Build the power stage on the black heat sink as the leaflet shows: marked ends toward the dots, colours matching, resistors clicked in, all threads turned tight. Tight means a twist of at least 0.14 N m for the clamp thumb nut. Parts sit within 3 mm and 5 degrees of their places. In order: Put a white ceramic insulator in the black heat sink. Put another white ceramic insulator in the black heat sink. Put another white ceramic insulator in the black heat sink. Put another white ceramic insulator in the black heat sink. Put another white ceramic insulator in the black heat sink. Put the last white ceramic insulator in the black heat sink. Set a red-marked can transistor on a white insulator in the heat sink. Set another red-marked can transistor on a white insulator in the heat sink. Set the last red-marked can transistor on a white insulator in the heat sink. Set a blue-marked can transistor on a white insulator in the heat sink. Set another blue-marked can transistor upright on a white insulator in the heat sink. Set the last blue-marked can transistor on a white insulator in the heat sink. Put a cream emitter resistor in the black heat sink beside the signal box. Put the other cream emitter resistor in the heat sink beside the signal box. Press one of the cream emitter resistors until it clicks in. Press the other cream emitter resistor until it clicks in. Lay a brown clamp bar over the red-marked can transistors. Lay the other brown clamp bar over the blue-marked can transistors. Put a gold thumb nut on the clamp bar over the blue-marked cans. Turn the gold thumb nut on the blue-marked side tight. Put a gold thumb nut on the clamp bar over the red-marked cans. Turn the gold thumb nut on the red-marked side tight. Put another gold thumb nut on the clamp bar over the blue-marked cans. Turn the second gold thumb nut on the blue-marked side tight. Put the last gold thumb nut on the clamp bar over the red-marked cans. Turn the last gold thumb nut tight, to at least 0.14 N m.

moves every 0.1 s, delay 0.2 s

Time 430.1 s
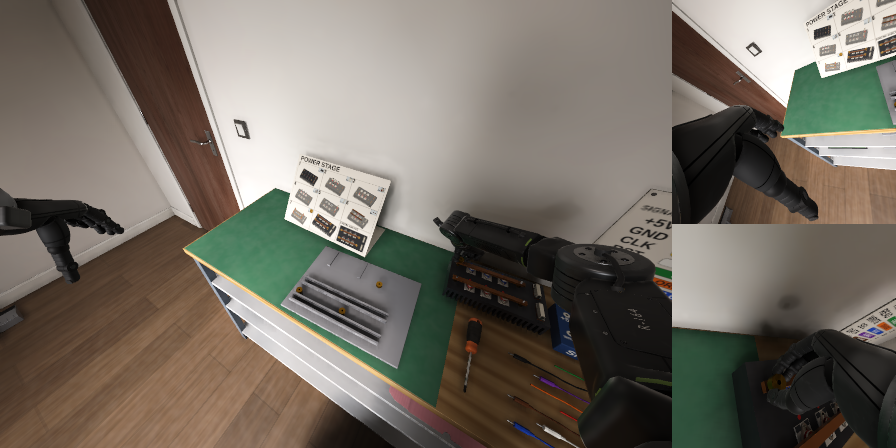C541 R605643375500600500593500536018t512524605i520554605m505555606r492537547l482535543e600569298 L406563311500600500513500401081t513510603i518411604m503410605r489410602l476412586e371544226

R499500499500440500500r500499502l500498504
R499500498501456500500i500503500r500498505l500499503
R499499499501475500500t501500500r500500504
R499499499r500499502l500500501
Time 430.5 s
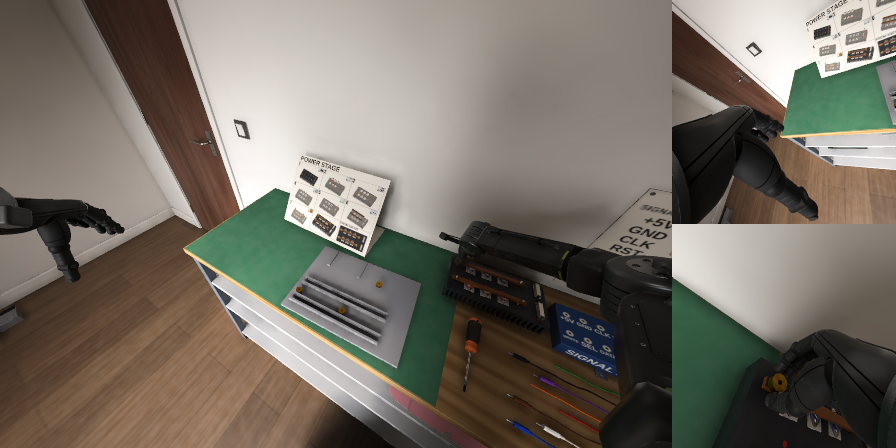C541 R605644375501600500554500584026t512520605i520558605m505558606r492535550l482533546e609566289 L406563311500600500513500401081t513510603i518411604m503410605r489410602l476412586e370543227

Rr500500502l500500501
hold
Rl500500501
R501499499r500499502l501499503
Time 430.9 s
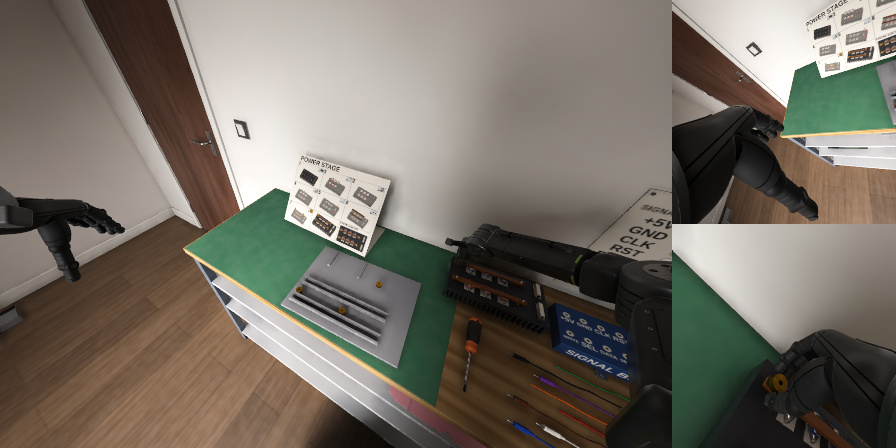C541 R605644375501600500546500589025t513521605i519558605m505558606r492534553l481534547e610566288 L406563311500600499513499401081t513510603i518411604m503410605r489410602l476412586e371543227

R501499499500500501500
R501499499
hold
hold
hold
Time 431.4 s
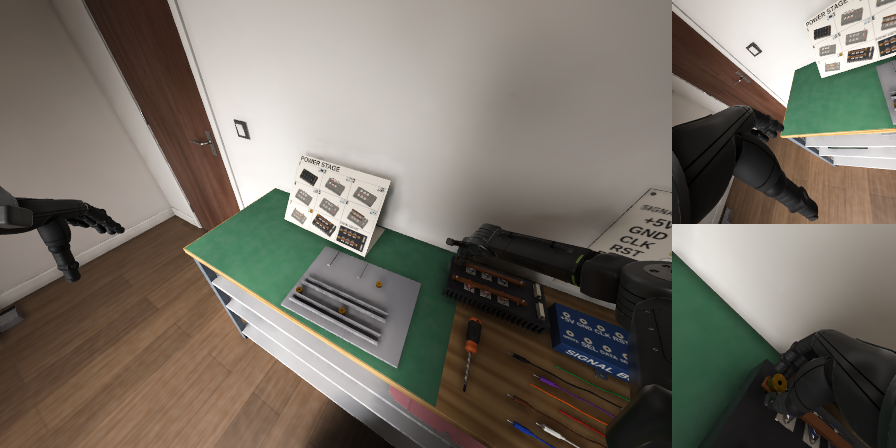C541 R605644375500600500546500589025t513521605i519558605m505558606r492533555l482533550e610566288 L406563311500600500513500401081t513510603i518411604m503410605r489410602l476412586e370543227

Rt500506500i500495500m500494500
hold
Rm500494500
Rt500500499i500495500m500494499
Ri500495500m500499499
